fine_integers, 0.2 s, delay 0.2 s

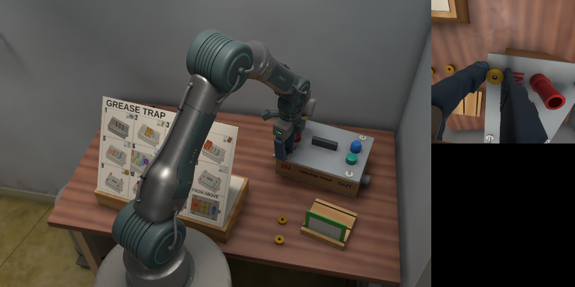R 363 -438 136, 0 0 -100, 68 -74 0, 27. Base. Camera -573 -78 1197, 69 -10 -72, -20 -98 -6
36289,-43780,13581,29250,11416,35,2731,0,0,0

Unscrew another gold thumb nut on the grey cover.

36744,-42761,13655,20895,23447,32,2334,-2,-2,-1
